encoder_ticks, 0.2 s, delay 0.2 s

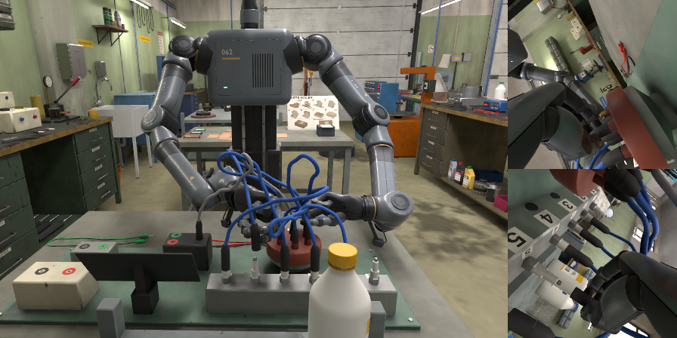R joints 38 17 -56 56 -107 -19 65, 698 62 176, 99 -10 -7, 10 100 0, 10, tips 17 34 123, 25 61 125, 6 59 124, -14 43 56. L joints 18 42 -45 54 -24 82 -31, 523 179 122, 66 -75 -6, 74 66 -13, 5, tips 14 -37 123, 25 -60 125, 6 -58 125, -14 -43 57. Torso joints 784. Base. Camera 1281 106 473, -96 -8 -28, -8 100 -1
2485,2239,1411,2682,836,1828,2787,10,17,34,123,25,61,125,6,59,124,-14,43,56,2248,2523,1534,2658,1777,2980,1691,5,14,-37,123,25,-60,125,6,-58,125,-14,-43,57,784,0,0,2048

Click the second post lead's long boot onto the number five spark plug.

2484,2239,1412,2684,837,1830,2785,0,21,68,107,23,41,117,6,43,116,-13,43,56,2247,2526,1536,2663,1777,2978,1689,0,22,-72,105,23,-39,117,6,-41,116,-14,-43,57,785,0,0,2048
